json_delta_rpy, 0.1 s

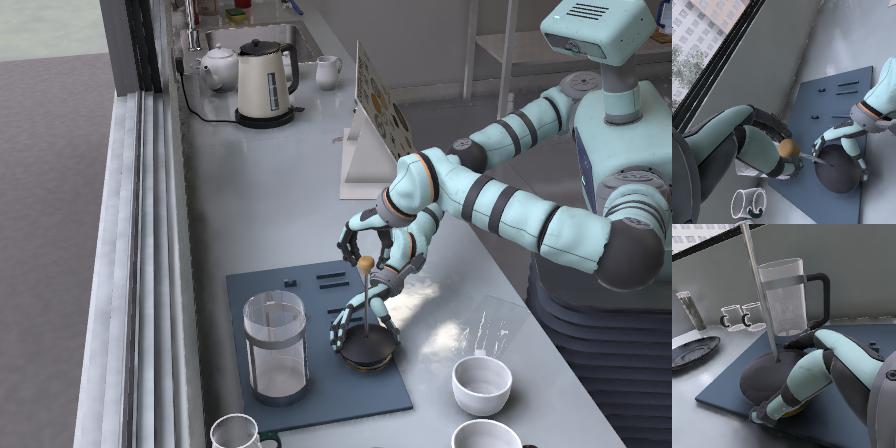R 536 346 40, -19 81 -55, 96 27 8, 81, tips 14 -12 101, 19 89 104, 4 91 105. L 535 343 214, -1 0 -100, -94 33 1, 29, tips 13 -19 104, 20 -60 105, 5 -61 105. Base. Camera 460 1330 889, 11 -85 -52, -99 -11 -2

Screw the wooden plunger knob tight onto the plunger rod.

{"right": {"grip": 0.93}, "left": {"position": {"x": 0.9, "y": 0.4, "z": -0.6}, "rotation": {"roll": 0.3, "pitch": 0.3, "yaw": 12.1}, "grip": 0.37, "thumb": {"thumb_x": -0.2, "thumb_y": 1.5, "thumb_z": 0.6}}}
